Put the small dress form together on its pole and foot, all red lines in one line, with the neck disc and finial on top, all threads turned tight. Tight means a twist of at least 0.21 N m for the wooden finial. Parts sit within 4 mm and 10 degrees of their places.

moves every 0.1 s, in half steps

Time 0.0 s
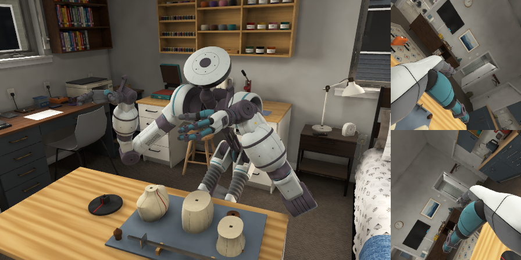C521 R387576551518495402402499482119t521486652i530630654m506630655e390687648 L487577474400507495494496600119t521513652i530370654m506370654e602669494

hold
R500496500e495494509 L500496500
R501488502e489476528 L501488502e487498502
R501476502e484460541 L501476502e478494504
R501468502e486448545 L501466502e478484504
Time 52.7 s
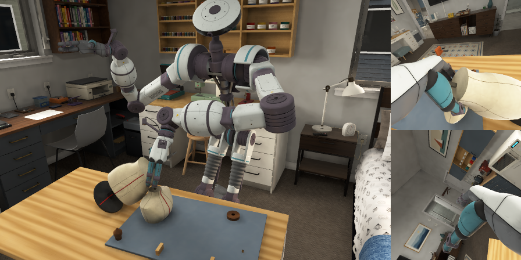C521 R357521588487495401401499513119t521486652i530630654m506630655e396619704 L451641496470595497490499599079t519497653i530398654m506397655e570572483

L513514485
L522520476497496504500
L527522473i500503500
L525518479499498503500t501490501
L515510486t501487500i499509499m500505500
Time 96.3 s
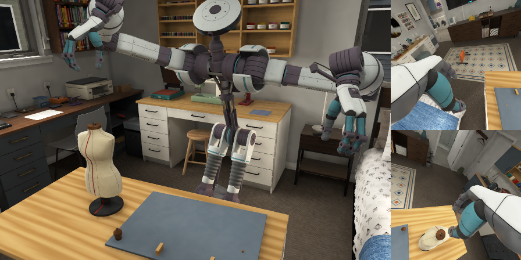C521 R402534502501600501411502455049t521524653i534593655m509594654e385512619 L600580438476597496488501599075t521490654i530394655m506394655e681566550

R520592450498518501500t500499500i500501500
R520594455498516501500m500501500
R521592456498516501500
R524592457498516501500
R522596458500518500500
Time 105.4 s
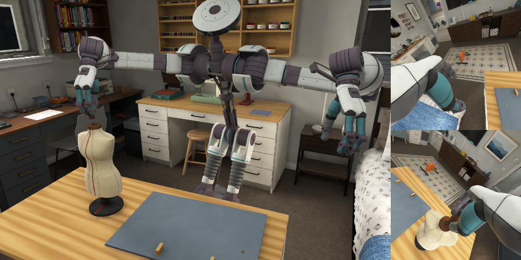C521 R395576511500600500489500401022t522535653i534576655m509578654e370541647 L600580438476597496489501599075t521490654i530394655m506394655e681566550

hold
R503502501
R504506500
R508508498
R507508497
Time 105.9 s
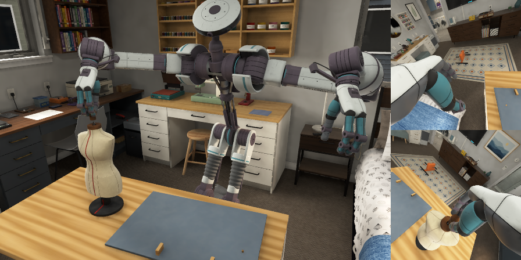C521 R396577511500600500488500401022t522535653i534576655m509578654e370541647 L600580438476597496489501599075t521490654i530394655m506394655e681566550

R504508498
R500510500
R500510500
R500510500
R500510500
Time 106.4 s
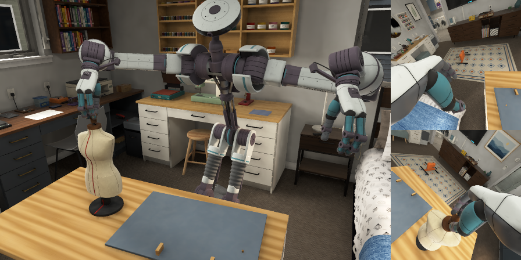C521 R397580511500600501488501401022t522535653i534576655m509578654e370542646 L600580438476597496489501599075t521490654i530394655m506394655e681566550

R500510500
R500510500
R500510500
R500510500
R500512500
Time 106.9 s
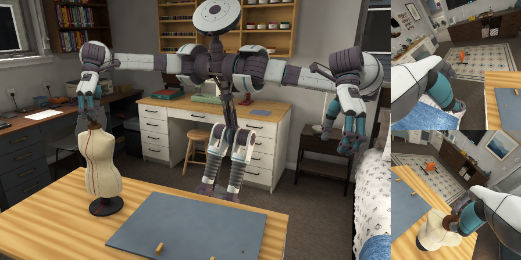C521 R397581511500600500488500401022t522535653i534576655m509578654e370543647 L600580438476597496489501599075t521490654i530394655m506394655e681566550

R500500500
hold
hold
hold
hold
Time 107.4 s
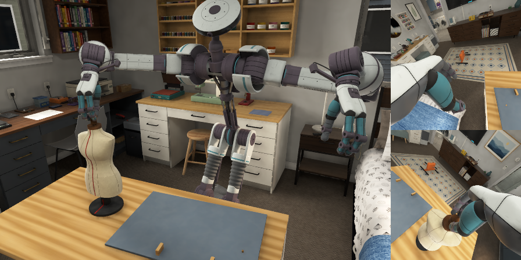C521 R397581511500600500488500401022t522535653i534576655m509578654e370543647 L600580438476597497489501599075t521490654i530394655m506394655e681566550

hold
hold
hold
R497500499500530500500
R496500500500562500500t501515497
R498500501500582500500e507490463
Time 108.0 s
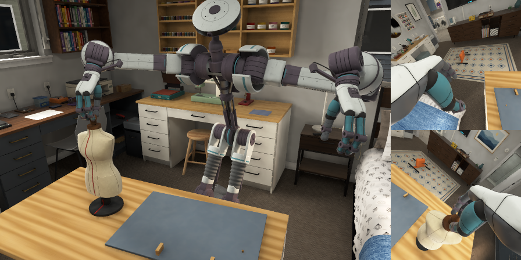C521 R396581511501600500467501406022t522535653i534576655m509578654e371542645 L600580438476597496489501599075t521490654i530394655m506394655e681566550

R500500500500592500500t502515496m499494498
R499500498501600502500
R499500498501608502500
R501500497501612502500e532472398
R502502499504610503500e545434396
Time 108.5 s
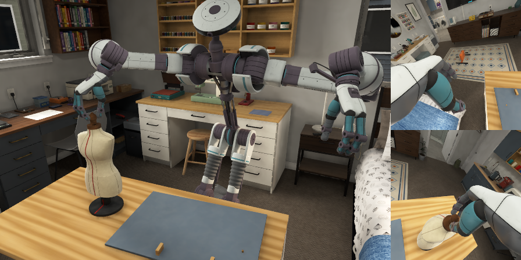C521 R396581511502600499404502472022t522535653i534576655m508578654e376538626 L600580438476597496488501599075t521490654i530394655m506394655e681566550

R502502499504610503500e559392402
R500500500504612503500e571382408
R499502503503612501500e576394414
R498502501503612501500e581410416
R498502501504612500500e587418422
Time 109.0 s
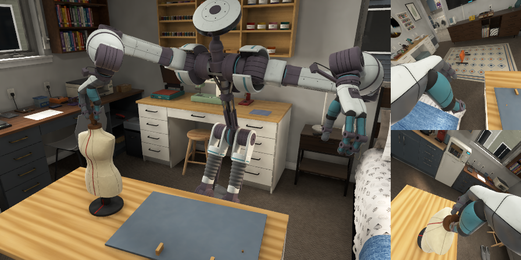C521 R396581512500600499427501568021t522535653i534576655m508578654e394511603 L600580438476597496488501599075t521490654i530394655m506394655e681566550

R500500500502612499500e580438430
R499500498500612500500e548486448
R499500498500610500500e517520467
R498502501501610497500
R496502502500610496500
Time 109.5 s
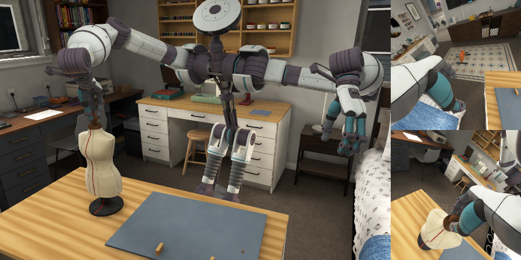C521 R397581511499600500521501598022t522535653i534576655m508578654e404508592 L600580438476597497489501599075t521490654i530394655m506394655e681566550

R498500501498600496500
R500502500499584498500
R502502499499554498500
R500500500499522498500
hold
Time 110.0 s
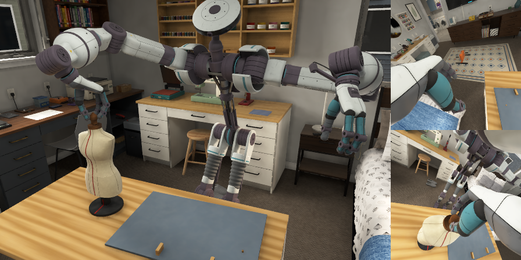C521 R397581512499600500574500567022t522535653i534576655m508578654e399511596 L600580438476597496489501599075t521490654i530394655m506394655e681566550

hold
hold
hold
Rt502514497i498493498m500495498
Rt501506499i499497499m500498499
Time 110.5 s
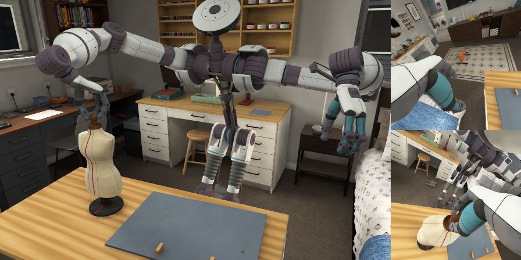C521 R396581512500600500574500567022t521535653i534576655m508578654e399511596 L600580438476597496489501599075t521490654i530394655m506394655e681566550

Rt500499500i501500500m500501500
Ri500501500
hold
Rt500499500i500501500m500501500
Rt500498500i500502500m500502500
Rt500495500i500507500m500507500
Rt500495500i499509500
Rt500498500
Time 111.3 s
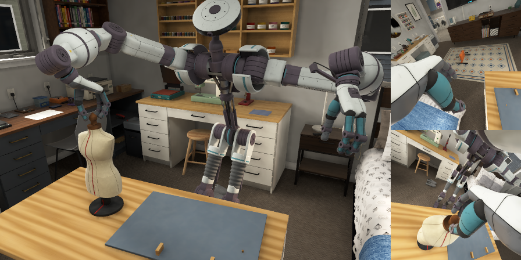C521 R396581512499600500574500567036t521528653i534584655m508585654e399511597 L600580438476597496489501599075t521490654i530394655m506394655e681566550

Rt500501500i500503500
hold
Rm501500500
R500502500500480500500
R499502498500450500500
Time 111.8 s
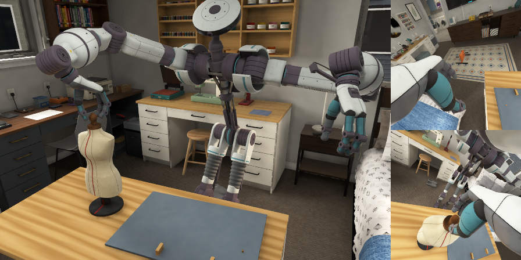C521 R396581512500600500570500571037t521529653i534587655m509587654e399511596 L600580438476597496489501599075t521490654i530394655m506394655e681566550

R501500497500422500500
R501498497501400502500e526480476
R502498499501390502500
R503498501502390504500e512464510
R498494501502390504500
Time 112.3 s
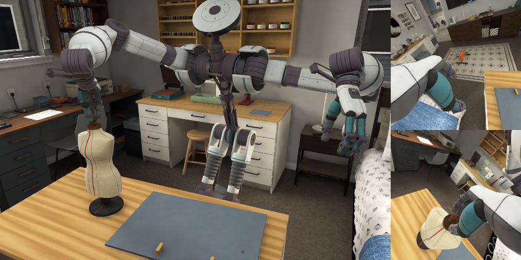C521 R396582511501600499489501599037t521529653i534587655m509587654e403507593 L600580438476597497489501599075t521490654i530394655m506394655e681566550

R498496501501388502500e494454538
R501508502501388502500
R500498500499390503500e475462568
R500496500499390503500
R500500500499388503500e460480591
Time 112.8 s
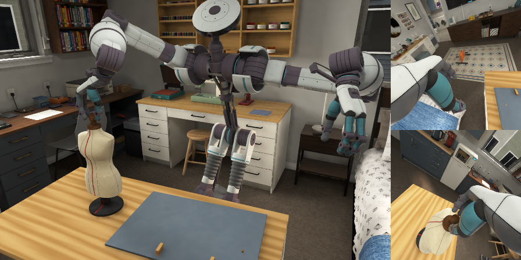C521 R396582511501600501409500541037t521529653i534587655m509587654e398498608 L600580438476597497489501599075t521490654i530394655m506394655e681566550

R500494500498388501500
R501498502497388499500
R501502502499390498500e444526609
R502498499497392499500
R502498499497400499500e455540595
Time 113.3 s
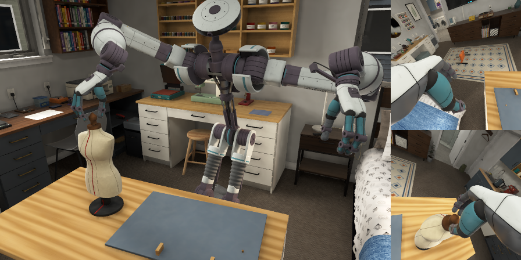C521 R396581511500600502418501443037t521529653i534587655m509587654e385500634 L600580438476597496489501599075t521490654i530394655m506394655e681566550

R501502502497410499500
R502498499496416497500
R502500499498422496500e474544548
R499500498498430496500t500501500i500498500m500499500
R499498498496454497500t500505500i500494500m500496500
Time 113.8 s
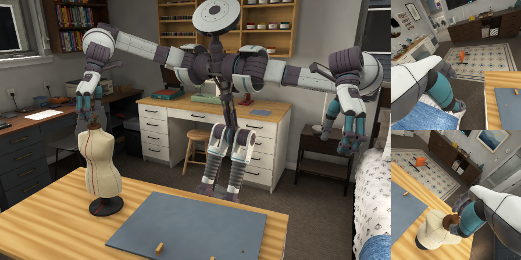C521 R396582511499600501480501402036t521529653i534587655m509586654e377511648 L600580438476597496489501599075t521490654i530394655m506394655e681566550

Rt500505500m500495500
R501498502499496498500t500505500i499494500m500495500
Rt500504500i499494500m500495500
Rt500499500i500494500m500495500
Rt500502499i500498499m499500500
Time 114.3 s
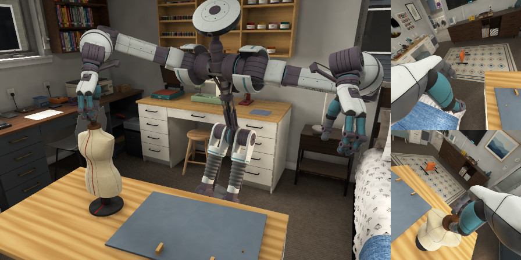C521 R396581511500600500488500401025t521533654i534578655m509579655e376514649 L600580438476597496489501599075t521490654i530394655m506394655e681566550

R499502498t501509498i500497499m499499499
Rt501516496i499496498m500497498
Rt501515496i499494498m500495498
R500500500500502500500t501514497i499492498m500494498
R501500502500524500500
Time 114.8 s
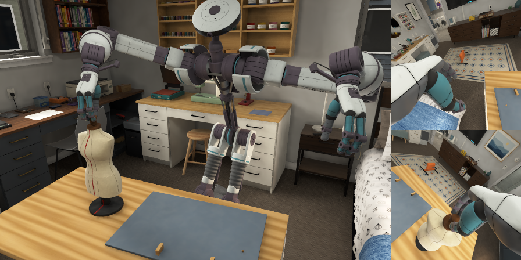C521 R396581511500600500488500401022t521536653i534579655m509580654e376514649 L600580438476597496489501599075t521490654i530394655m506394655e681566550

R501500502500550500500
R500500500500570500500e513476472
R499500498500580500500e509494458
R499500498500586500500
R499500498501596502500
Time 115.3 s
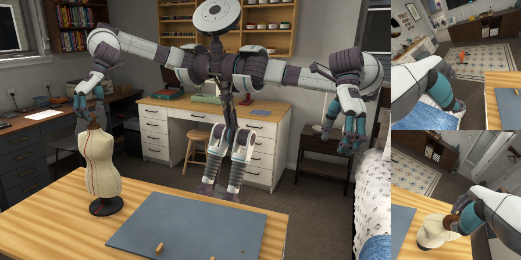C521 R396581511502600500431501427022t520536653i535578655m509580654e379509641 L600580438476597496488501599075t521490654i530394655m506394655e681566550

R502500499501604502500
R502500499501608502500e548468392
R502500499504610503500t504514497
R499500498504610503500e553488390
R500500500503610501500e554494396
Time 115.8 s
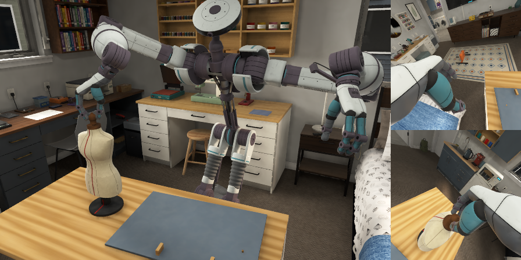C521 R396582511501600498402502519022t521536653i535578655m509580654e391503616 L600580438476597497488501599075t521490654i530394655m506394655e681566550

R500502500503612501500e559488402
R501502502503612501500e556494410
R503500501503610501500e547510422
R502500499502610499500
R499500498501612497500e514538455
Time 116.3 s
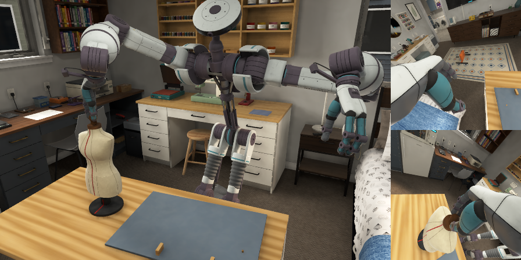C521 R396581511499600498466501594022t521536653i535578655m509580654e403505596 L600580438476597496488501599075t521490654i530394655m506394655e681566550

R498502501501612497500e506534471
R500502500501610497500
R503502501501608497500e484526503
R500502500501596497500
R500500500499576498500
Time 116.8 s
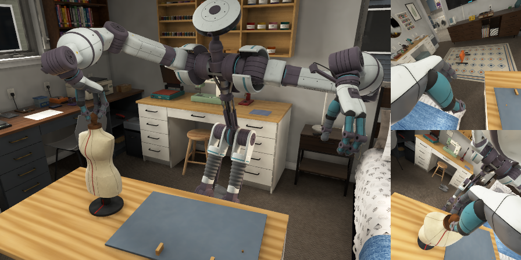C521 R396582511499600500560501580022t521536653i535578655m509580654e401511594 L600580438476597497489501599075t521490654i530394655m506394655e681566550

R500500500499544498500
Ri498492497
hold
hold
hold
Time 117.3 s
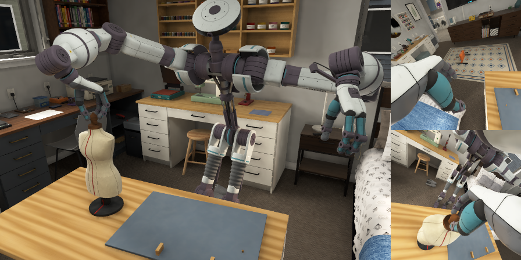C521 R397581511499600500574500567022t521536653i534578655m509580654e399512596 L600580438476597496489501599075t521490654i530394655m506394655e681566550

hold
Rt503510497i498494498m500495498
Rt501503499i499498499m500498499
Rt500499500i501500500m500501500
Ri501501500
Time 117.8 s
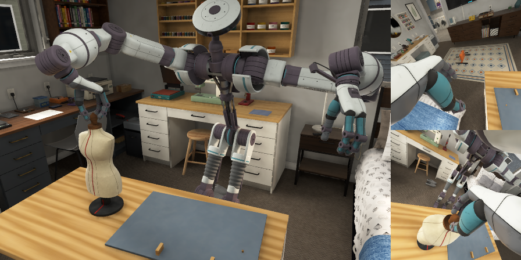C521 R397581511499600500574500567025t521534653i535579655m509581654e398512596 L600580438476597496489501599075t521490654i530394655m506394655e681566550

Ri500501500m500501500
Rt500499500i499501500m500501500
Rt500497500i499503500m500503500
Rt500493500i500508500m500508500
Rt500495500i500506500m500506500
Rt500498500m500502500
R500500500500496500500
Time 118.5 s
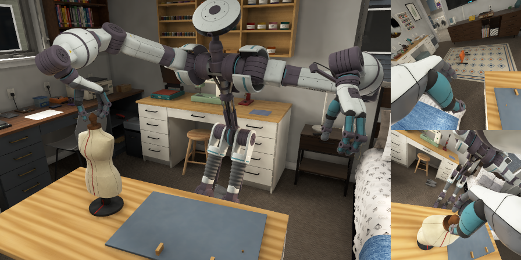C521 R397581511500600500574500567038t521528653i534587655m509588654e398512596 L600580438476597496489501599075t521490654i530394655m506394655e681566550

R500500500500470500500
R500502500500440500500
R499500498500414500500e527486473
R501498497501398502500
R502498499502390504500
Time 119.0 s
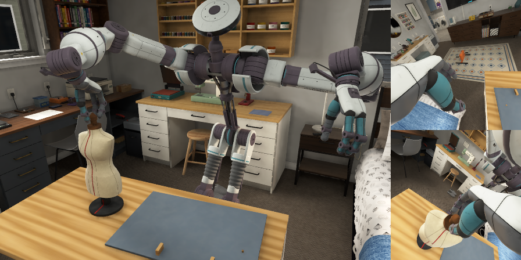C521 R396582511501600499524501597037t521529653i534587655m509587654e403510592 L600580438476597497489501599075t521490654i530394655m506394655e681566550

R501498502502390504500e509462514
R499498503501390502500
R499498503501388502500e491452546
R498502501501388502500
R499496498499390503500
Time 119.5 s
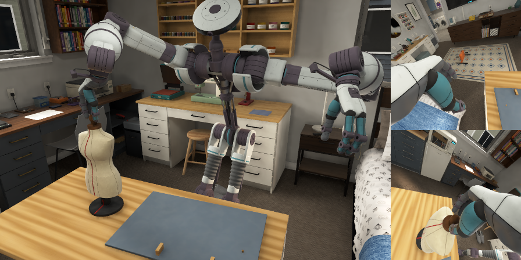C521 R396581511501600500428501570037t521529653i534587655m509587654e401499601 L600580438476597496489501599075t521490654i530394655m506394655e681565550

R500502500499390503500e465472584
R500498500498388501500
R501498502498388501500
R501498502497390499500e446514609
R501500502497392499500
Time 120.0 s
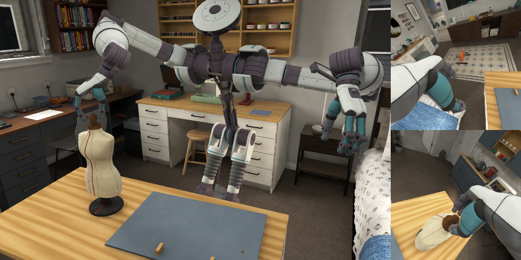C521 R396582511500600502403501474037t521529653i534587655m509587654e390497625 L600580438476597496489501599075t521490654i530394655m506394655e681566550

R503498501497394499500e450536604
R502498499497402499500
R500500500497412499500
R500500500498418496500e470544561
R500500500498424496500
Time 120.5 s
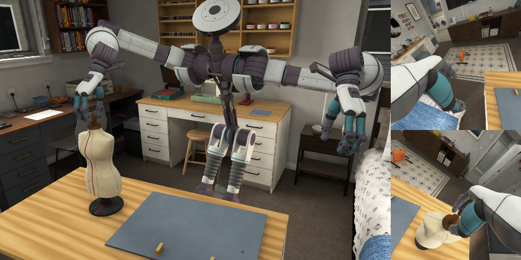C521 R396582511499600502459501409037t521529653i534587655m509587654e379508645 L600580438476597496489501599075t521490654i530394655m506394655e681566550

R500498500496436497500t500504500i500498500m500498500
R498502501498462496500t500507500i500495500m500496500
Ri500495500m500496500
R502500499499498498500t500506500i500495500m500496500
Rt500505500i500495500m500496500
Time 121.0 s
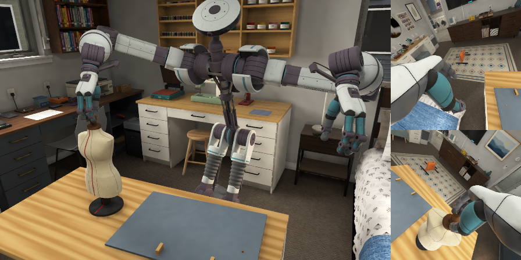C521 R396582511500600500488500401026t521535654i534582655m509582654e376514649 L600580438476597496489501599075t521490654i530394655m506394655e681566550

Rt500500499i500499500m500496501
Rt501504499i499498499m500499500
Rt501510497i499496498m500498498
Rt501515496i499494498m500496497
Rt501511497m500496498
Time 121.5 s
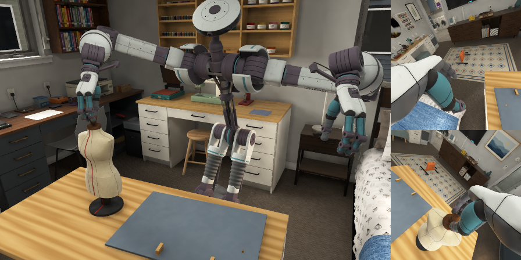C521 R396582511500600500488500401023t521537653i534581654m509581654e376514649 L600580438476597496489501599075t521490654i530394655m506394655e681566550

R500498500500506500500i499494499
R500498500500532500500
R500498500500558500500t501511498
R502500499500574500500t502512497e511482468
R502498499501582502500t502513497i499493498m499495498e510496451
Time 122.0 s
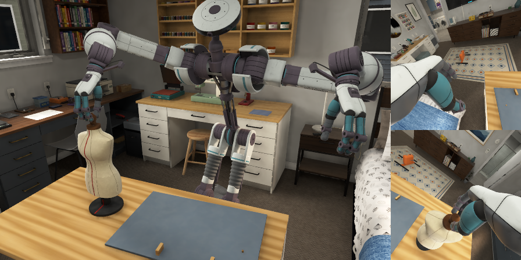C521 R396582511501600500453501412023t520537653i534581655m509581654e378510646 L600580438476597496489501599075t521490654i530394655m506394655e681566550

R499498498501588502500t503514496m499494498
R499500498501596502500e535462416
R500498500501604502500
R502498499501610502500
R502498499503612501500e553478390
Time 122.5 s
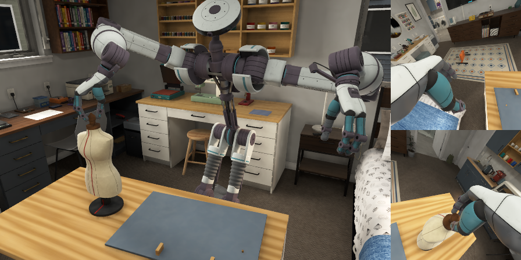C521 R396582511502600498401502484022t520538653i534581655m508580654e386504625 L600580438476597496488501599075t521490654i530394655m506394655e681566550

R500498500504610503500
R501500502504610503500e557490397
R503500501503612501500e558492405
R503500501502612499500e554498414
R502500499504610498500
